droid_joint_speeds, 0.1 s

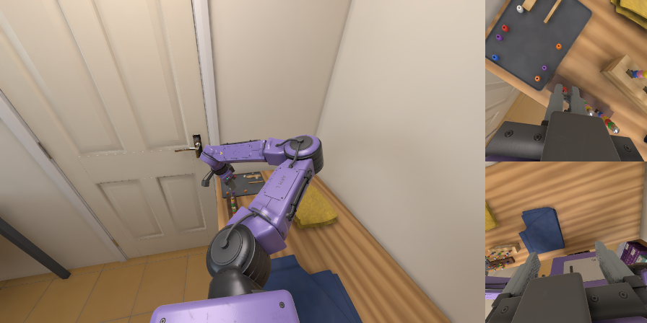R joints 148 2 83 62 88 145 -170, 355 47 496, 0 0 -100, 0 -100 0, 94. L joints 116 37 -96 114 125 -102 -93, 69 667 124, 33 18 -93, 48 -88 0, 14. Torso joints 699. Base. Head 84 33. Camera 59 89 635, 9 83 -55, 99 -10 0

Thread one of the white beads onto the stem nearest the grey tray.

[0.00, -0.01, 0.00, -0.01, 0.00, 0.00, 0.00, 0.00, -0.07, 0.10, 0.24, -0.03, 0.06, 0.20, -0.17, 0.89, 0.000, 0.000, 0.000, 0.00, 0.00, 0.00]
